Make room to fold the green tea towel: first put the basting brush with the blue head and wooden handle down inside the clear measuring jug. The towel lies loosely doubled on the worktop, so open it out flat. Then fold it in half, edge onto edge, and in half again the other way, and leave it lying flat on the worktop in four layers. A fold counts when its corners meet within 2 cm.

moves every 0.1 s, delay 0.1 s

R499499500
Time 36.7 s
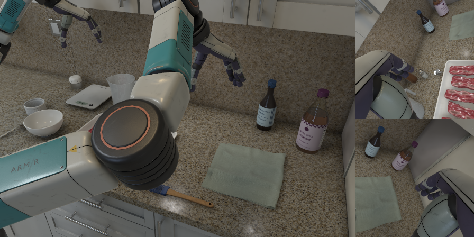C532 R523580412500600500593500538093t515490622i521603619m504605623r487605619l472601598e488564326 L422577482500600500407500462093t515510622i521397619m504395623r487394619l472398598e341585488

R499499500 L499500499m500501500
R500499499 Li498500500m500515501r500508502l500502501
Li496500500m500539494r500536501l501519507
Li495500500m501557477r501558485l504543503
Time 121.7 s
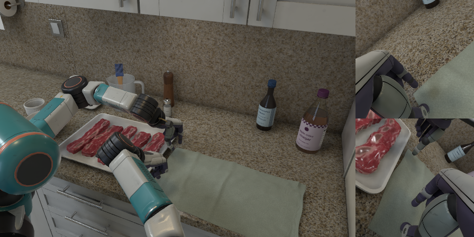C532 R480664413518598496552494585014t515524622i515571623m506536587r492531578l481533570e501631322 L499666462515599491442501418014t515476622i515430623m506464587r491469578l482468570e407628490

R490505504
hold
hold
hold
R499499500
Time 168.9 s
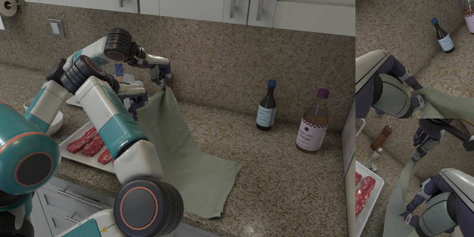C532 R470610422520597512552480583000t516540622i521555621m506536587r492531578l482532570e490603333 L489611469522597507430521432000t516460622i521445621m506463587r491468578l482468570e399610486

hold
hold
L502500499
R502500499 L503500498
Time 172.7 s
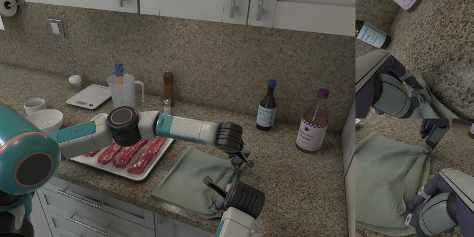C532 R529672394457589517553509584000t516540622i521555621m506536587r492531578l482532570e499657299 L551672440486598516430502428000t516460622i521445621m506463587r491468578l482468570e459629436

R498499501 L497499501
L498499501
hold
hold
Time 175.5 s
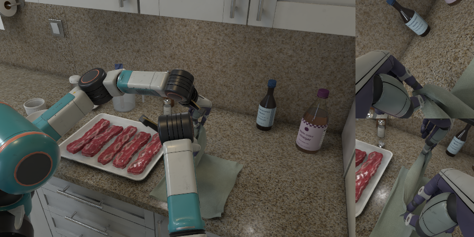C532 R498641408469594512554507584000t516540622i521555621m506536587r492531578l482532570e501637311 L520641455492599513431504428000t516460622i521445621m506463587r491468578l482468570e434612468

R528530485503500505500e497522480 L526530487501500502500e522513480
R528530486502500505500e497519483 L526531487502500502500e523514479
R527530487502500505500 L526529487e522515478
R526529488502500504500 L524529488501500501500e520515478
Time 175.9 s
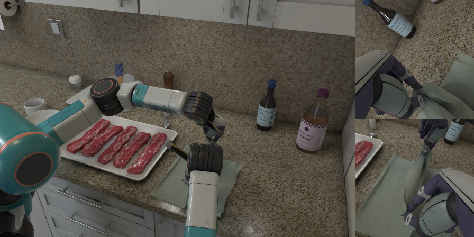C532 R511654402461591516553508584000t516540622i521555621m506536587r492531578l482532570e500648303 L531655449488598515431503428000t516460622i521445621m506463587r491468578l482468570e444617459

R521524490501501503500 L520523491501501501500e517513481
R515519492 L515518493
R512514494500500500500 L512515494500500500500
R511512494 L511512495
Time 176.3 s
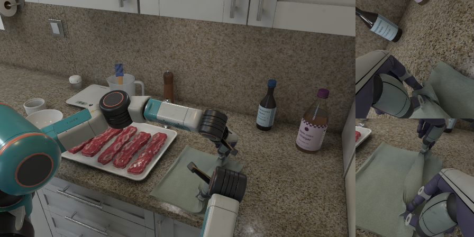C532 R520666398457588518553509584000t516540622i521555621m506536587r492531578l482532570e499655299 L540666445486598517430502428000t516460622i521445621m506463587r491468578l482468570e452624450

R510511495 L510512495
R509511496 L508510496
R505506497 L505506497
R501501499
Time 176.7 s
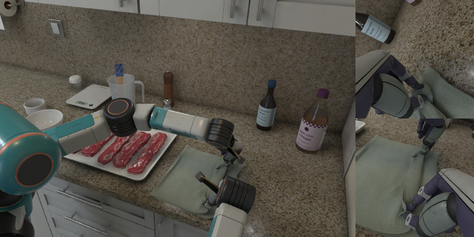C532 R525671396457588518553509584000t516540622i521555621m506536587r492531578l482532570e499657298 L545671443486598516431502428000t516460622i521445621m506463587r491468578l482468570e456628445

hold
hold
R499500500
R500500501
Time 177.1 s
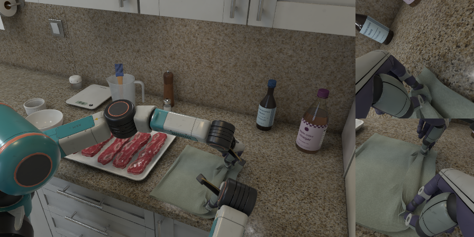C532 R525671395457589518553509584000t516540622i521555621m506536587r492531578l482532570e498657298 L546672442486598516430502428000t516460622i521445621m506463587r491468578l482468570e456628444

L499499502
L500499502
hold
hold
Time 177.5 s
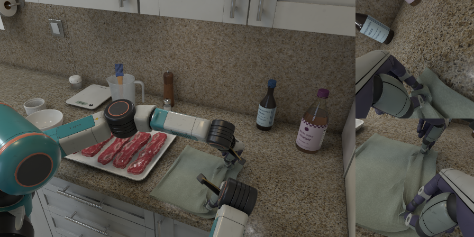C532 R525672396457589518553509584000t516540622i521555621m506536587r492531578l482532570e499657298 L546672443486598516431502428000t516460622i521445621m506463587r491468578l482468570e456628444

R500497499501500503500 L500497499501500501500
R500494498502500506500 L501494498501500503500
R501493499503500507500 L502493498501500504500
R501493499503500506500 L502493499502500504500
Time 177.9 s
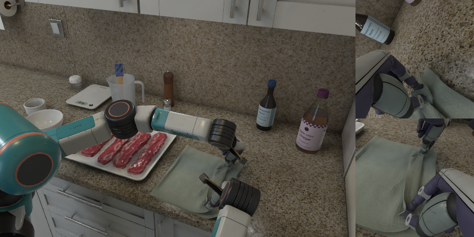C532 R525670396453586519553510584000t516540622i521555621m506536587r492531578l482532570e499657299 L546671443484597517431501428000t516460622i521445621m506463587r491468578l482468570e457628442

R501494499503500506500 L502493499502500504500
R500494499503500507500 L502493499502500504500
R501494500502500507500 L502493499502500503500
R501495500502500505500 L501494499501500503500
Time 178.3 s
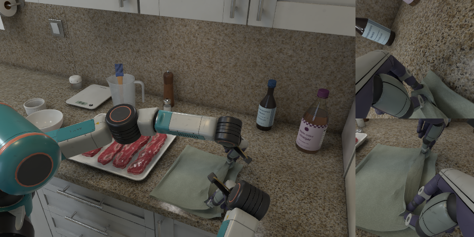C532 R526667395445580523552511585000t516540622i521555621m506536587r492531578l482532570e499658300 L547668443478596519431499428000t516460622i521445621m506463587r491468578l482468570e459627435

R500496500502500503500
L500499499
hold
hold
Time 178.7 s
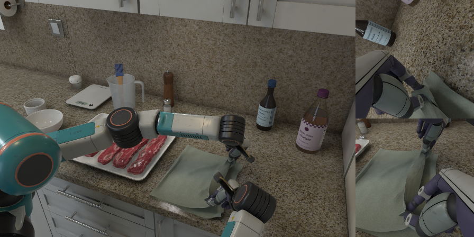C532 R526666395440576525551512585000t516540622i521555621m506536587r492531578l482532570e499658301 L547666443475595520431497428000t516460622i521445621m506463587r491468578l482468570e461628431

hold
L500499500
hold
R501500498 L500499499
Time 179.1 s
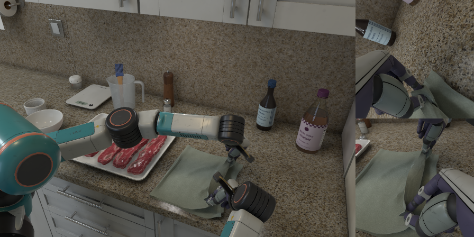C532 R526666396440577525551512585000t516540622i521555621m506536587r492531578l482532570e499658301 L547667443475595520431497428000t516460622i521445621m506463587r491468578l482468570e460628431

hold
R500500499
hold
hold
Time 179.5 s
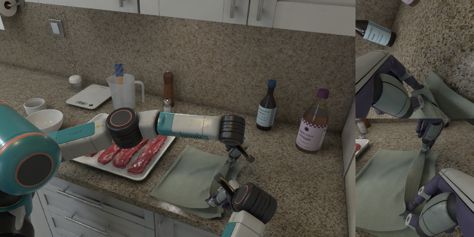C532 R526666395441577525551512585000t516540622i521555621m506536587r492531578l482532570e499658300 L547666443475595520431497428000t516460622i521445621m506463587r491468578l482468570e460628431

hold
R500499499t498489500i495508501 L500499501t499510500i495492502
R500499498t498483500i493517502 L502499502t499516499i493484502
R502498496t499480500i493521502 L505498500t499520499i493480502
R504497496499500499500i497514501 L506497499i497486501
